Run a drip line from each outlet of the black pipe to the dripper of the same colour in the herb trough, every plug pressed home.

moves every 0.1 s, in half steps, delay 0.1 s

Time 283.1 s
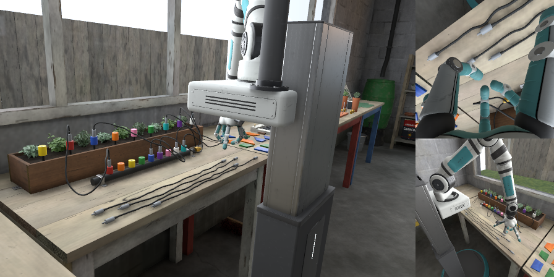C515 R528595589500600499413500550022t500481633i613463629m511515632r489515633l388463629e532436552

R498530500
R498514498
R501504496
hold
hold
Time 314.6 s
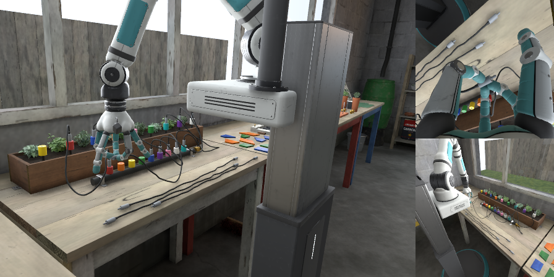C515 R437576471500600499418500558010t500488632i590471645m507511632r492511632l405469643e482423475

R531450589
R530456593
R529462595
R531468597
R531476599502502500500
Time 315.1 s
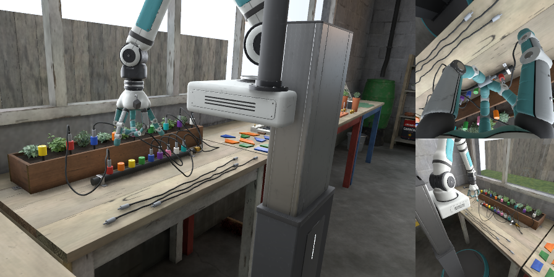C515 R444564495500600499419500558010t500488632i590471645m507511632r492511632l405469643e495414488

R528482601
R526484602
R524486604
R516488604502502498500
R502490602
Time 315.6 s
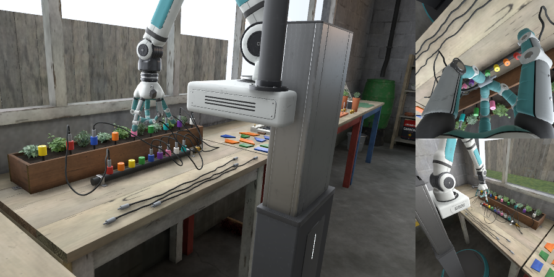C515 R451559523499600499419500559010t500488632i590471645m507511632r492511632l405469643e502411499

R478496598
R458502594
R440508583500502500500
R428510572
R423514565i499500500m498493496r503493495
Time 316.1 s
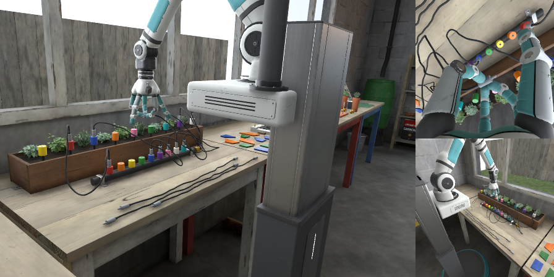C515 R440560547500600499420501561010t500488632i590471645m507511632r492511632l405469643e496418511

R424520561
R433532555
R445542545
R464550530
R483552515
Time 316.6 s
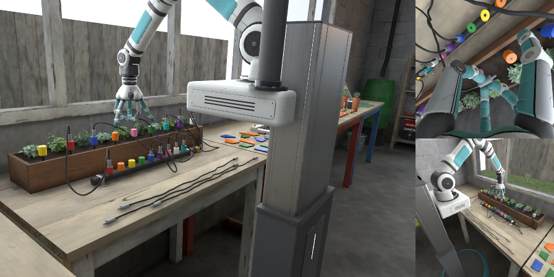C515 R422569562500600499420501561010t500487632i589471645m508511632r492511632l405469643e484433521

R497542506
R502530500
R502516498
hold
hold
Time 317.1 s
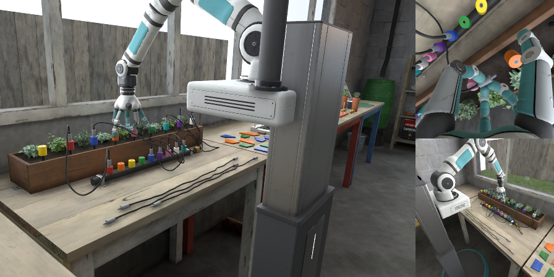C515 R420578563500600499420500561010t500487632i589471645m508511632r492511632l405469643e479441524

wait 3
R502504500502502500500
R502510500t500507495r502493496
R502516500
R504516503m498494496r501494496
R508516503r501495497
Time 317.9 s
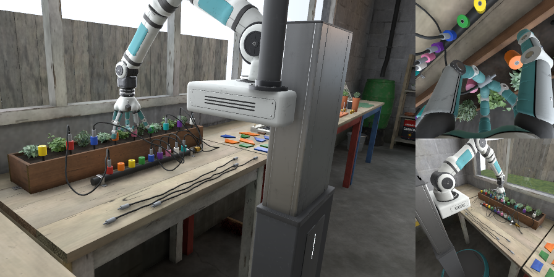C515 R420580563500600500421500561010t500487632i589471645m508511632r493510631l405469643e478442524

R507516505m497494495r503496497
R507512505
R505508507
R503496505
R502482500502500500500
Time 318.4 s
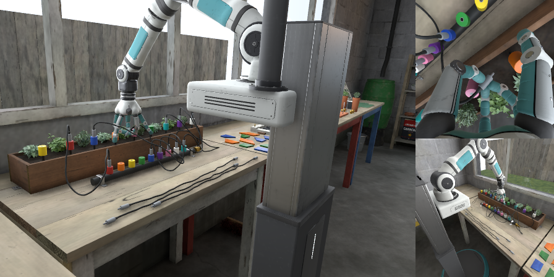C515 R420583564500600500421500561009t500488631i589471645m506512632r494510630l405469643e477445525

R501472494509496496500t500504497m499496497r501497499
R499466492518490489500
R501460492525488486500
R503458494527486485500
R506460501529486485500
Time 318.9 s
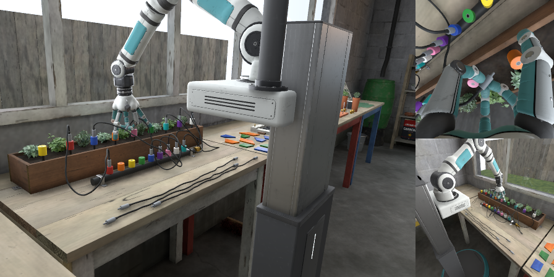C515 R420576563506599512418498557010t500488632i589471645m507512632r493511631l405469643e477440520

R511466508529486485500
R514476515529486485500
R515488519529486485500
R514496521529486485500m498495497
R514500521529486485500t500505497
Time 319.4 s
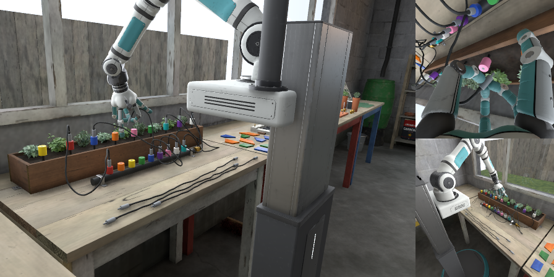C515 R423569566516591539411496544010t500488632i589471645m507512632r493511631l405469643e476437512

R513502517529488485500r502496497
R510502512527488485500
R508502510525488486500t500506496m497494496
R506500509520490489500t500505497m498495497r502497498
Rr501497498
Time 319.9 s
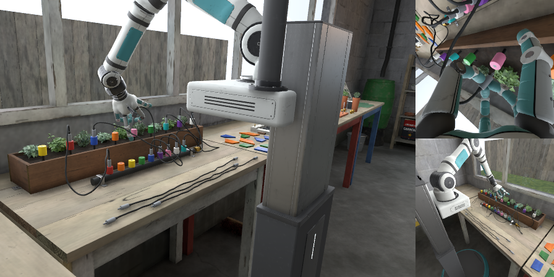C515 R425569571521575562406499533010t500488632i589471645m507512632r493510631l405469643e471441509

Rt500504497
R504498501
hold
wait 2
R504504501
R506510501500500502500
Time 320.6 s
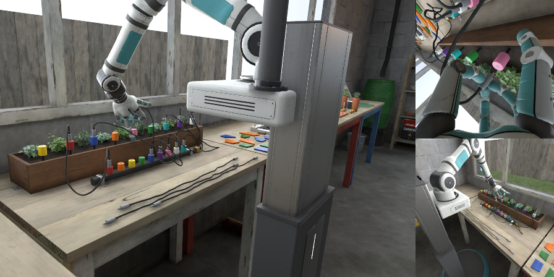C515 R425569572521572566405500531010t500487632i589471645m507512632r493510631l405469643e470443509

R506512503499500504500
R506512503
R504510503498500502500
R502510500
R502508500
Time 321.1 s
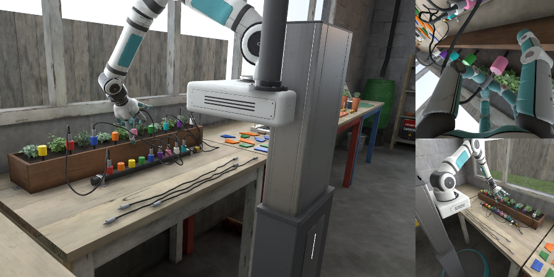C515 R426572572520573565405499531010t500487632i589471645m507512632r493510631l405469643e470444510

R504508499
R503502496
R503502494498500502500
R501502494t500505496
R501500494t500506496r502497498
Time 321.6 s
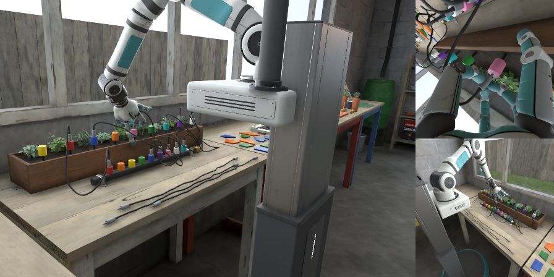C515 R426574572520574565405498531010t500487631i589471645m506512632r493510631l405469643e469445510

R501500496498500500500m499494496
hold
Rr503497498
hold
Rt500506496m498493495r503496497
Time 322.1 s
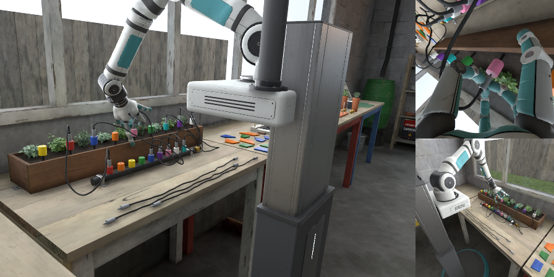C515 R425574571520574564405499531009t500488631i589471645m506512632r493510631l405469643e469445510

R504502499t500507496m498492494r503495496
R504504501m497492494
R504506501r504495496
R504508501
hold
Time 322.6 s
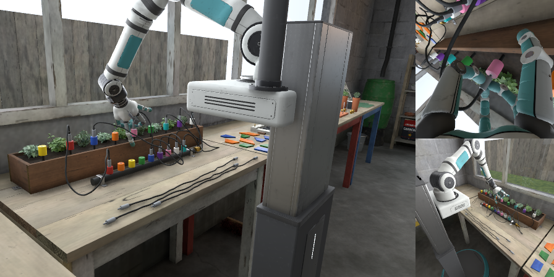C515 R425575571520574564405499531009t500489631i589471645m506512632r493510631l405469643e469445510

hold
hold
R504502501487506506500t500503498m499496497r502498498l497499498
R504498501475512512500t500500501m500499500r500499500l499500500
R504494501471514515500t500499500m501500500r500501500
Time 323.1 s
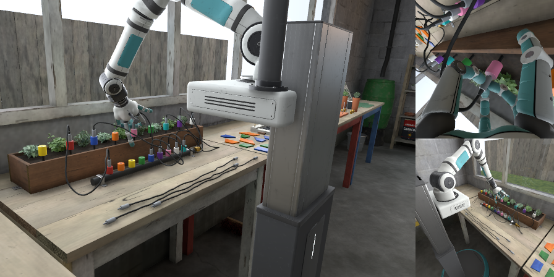C515 R425575571519579559406498534009t500488631i589471645m506512632r493510631l405469643e470445510

R504490501471514515500m500501500r499501500
R502486500470514517500t500499499m501501499
R502486498470514517500t500499499i502499499
R504486499471514515500i504499498r500501500l497499498
R504488501469514515500
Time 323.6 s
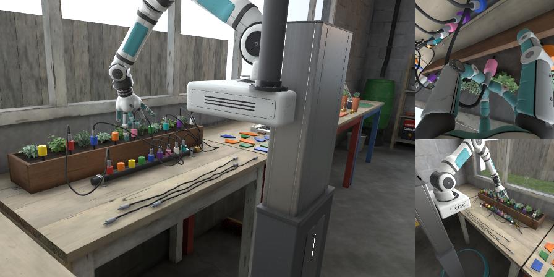C515 R425573570513593533412496547013t500486631i589471645m507514632r492511631l405469643e476439516

R502486500469514515500
R502486500471514515500t500499501i507498496l495498496
R504488499471516515500i508497495m501499501r499501501l494498496
R504488499471514515500i513495492l490497493
R502492498482508509500t500499501i513496492m501499501l490497492
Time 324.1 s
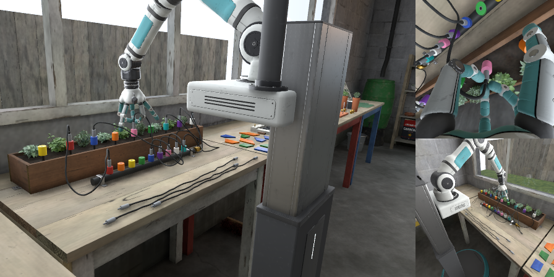C515 R425571569503600506419499559014t500485631i598469640m508514632r492512632l398467638e482436523

R502496500t500499501i511496492m501500500l494498495
Ri507498494m501500500l494498494
R502498500500500502500i504499496l496499497
Rl496499496
Ri506498494
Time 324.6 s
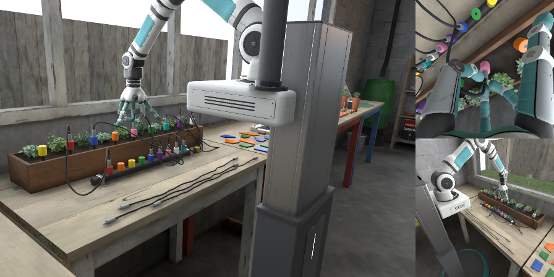C515 R425570569500600500421500561015t500485632i608465634m509513633r491512632l391465633e484436525

Rt500501500i504498496m499499500r500499500l497499497
Rt500505500m497496500r502496500
hold
Rt500505500m497496500r503496500
Rt500505500m497496500r503496500
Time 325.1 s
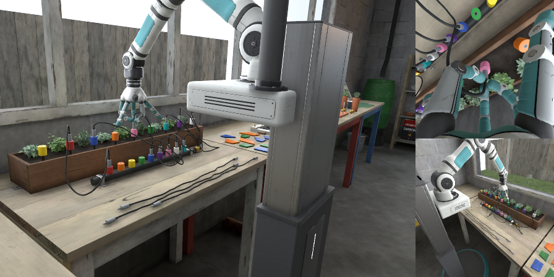C515 R425570569500600500421500561008t500489632i610464632m507510633r492509632l387464629e484436525

Rt500505500i503499497m497496499r503496500
Rt500499500m498497500r504496501
Rt500504497m497496497r503497497l501500501
Rt500512490i500501500m492490490r507491491l505501505
R504502499t500519484i497501503m489486485r510488485l506502505
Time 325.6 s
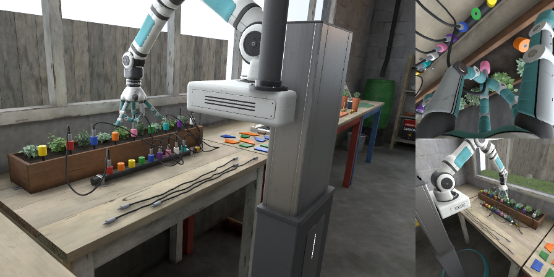C515 R425570569500600500421500561003t500490633i610464632m506507634r495506633l387464629e484436525

Rt500515488i494502505m491488488r508490489l506502505
Rt500516486i494502504m490487486r509488487l506502505
Rt500518484i495502504m489485484r510486485l506502505
R502502500t500519481i495502504m488484482r511485483l506502505
R502504500i494502504l506502504
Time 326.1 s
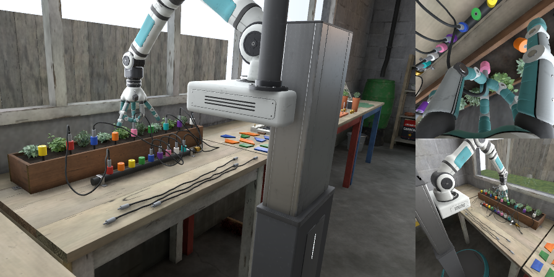C515 R425570569500600500420499561002t500491633i602467638m506508634r494507633l396466637e484436525

R504508499i497501502l505502503
R504514499
R507522497t500519482i499500501l505501503
R507524497l506502503
R507522497
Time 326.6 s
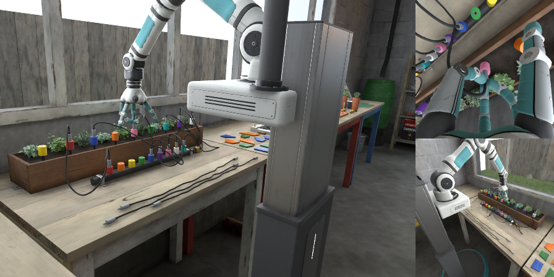C515 R425571569499600501421499561002t500491633i598468641m506508633r494507633l403469642e484437525

R507522497498500498500i502500499m488484483
Rl504501502
hold
hold
R504512499t500517485i502499498m489486485r510487486l499500499
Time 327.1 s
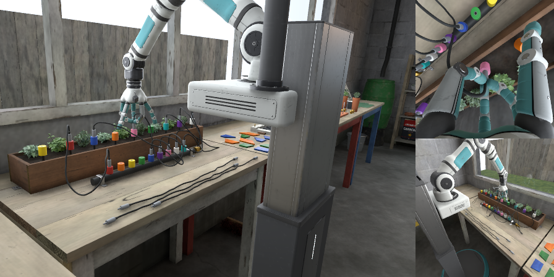C515 R425571569499600501420499561003t500491632i599468641m506508633r494507633l410471645e483437525

R504502501t500507492i507497495m495494492r504495493l489497494
R502500500t500495498i508497494m502503497r497504498l481494488
R504498503t500490500i514495488m505507499r495508500
R507484507t500489501m506508500r494509501l488496491
R510468512t500492502i507498493m504506502l492497493
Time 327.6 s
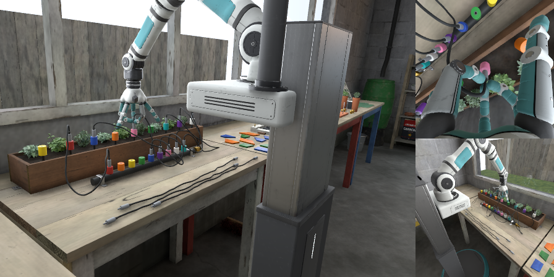C515 R425571569500600500420500561013t500485631i607465635m508511631r492511631l394466635e483437525

R509450516t500498501i505498495m502502501r498503501
R510436514i502499498m500500501r500500501
R522426502
R537422484t500502499
R561440464t500502498i504499496
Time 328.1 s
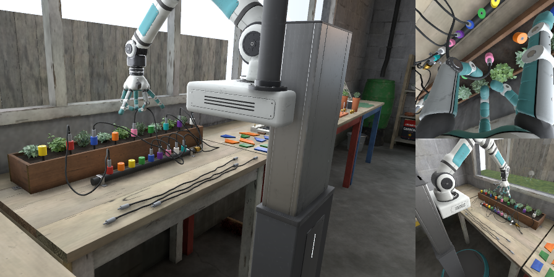C515 R428556571500600500421500561022t500480634i608465633m511515633r489515633l388463630e489430523

R583470448
R596492452t500502498
R600500465t500500499i502499498
R604504486
R607506505
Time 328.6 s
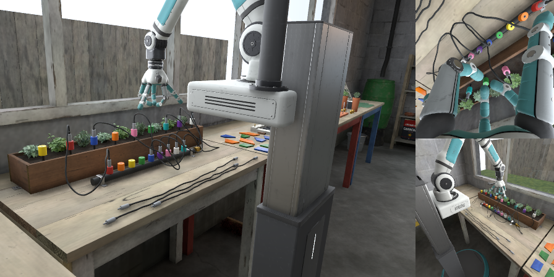C515 R451551561500600500420499561021t500482632i608465633m511515633r489515633l388463629e503416514

R608508520t500500501
R607508528i504499496
R606508533500498500500
R604508533500496498500
R604508533500494498500
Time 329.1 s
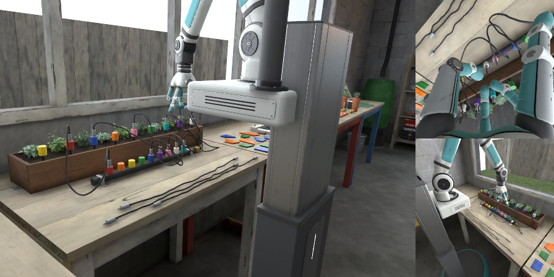C515 R479553567499600500420499560021t500482633i608465633m511515633r489515633l388463629e516411515

R604508533
R603514535500496498500
R599520538500494498500
R594530542
R592538543502496500500
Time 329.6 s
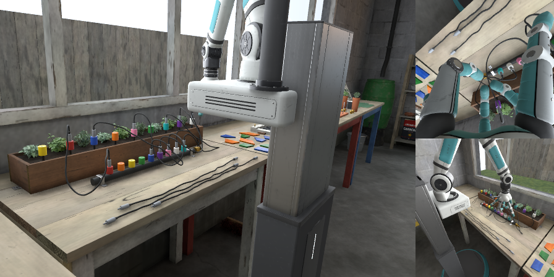C515 R506557577500600500417500556021t500482633i608465634m511515633r489515633l388463629e525411521

R587546546502494498500
R583550548500494498500
R577554548500496498500
R575560548500496498500
R569568545502496498500
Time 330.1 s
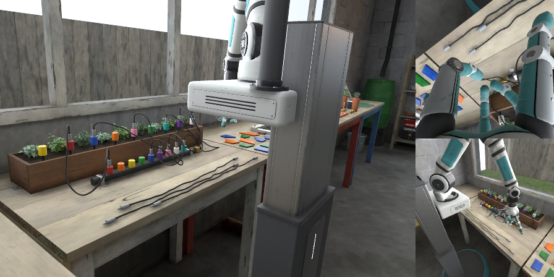C515 R528571590500600499415500552021t500482633i608465634m511515633r489515633l388463629e533419536

R560576539502496500500
R545580531502496500500
R533580522502496498500
R519570516500496498500
R510560510
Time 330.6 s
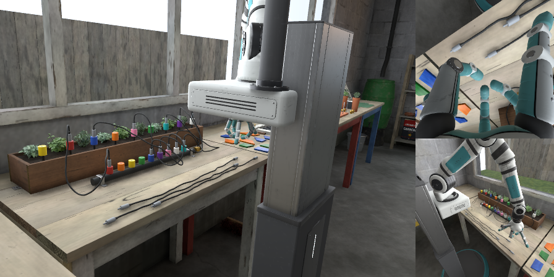C515 R541592599500600500413500549021t500482633i608465634m511515633r489515633l388463629e541436553

R505546505
R504532501502500500500
R502514498
hold
R500498500
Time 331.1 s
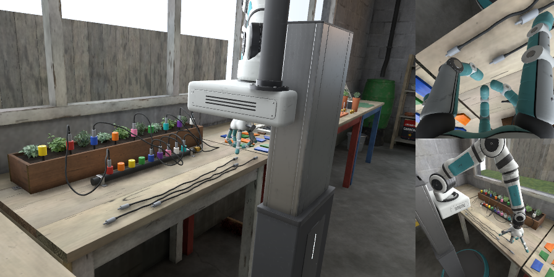C515 R542601601500600500412500548021t500482633i608465634m511515633r489515633l388463629e542445559

hold
R499500496
R496506489500504500500
R491514480500506500500
R485522471500508500500
R482526466500508500500
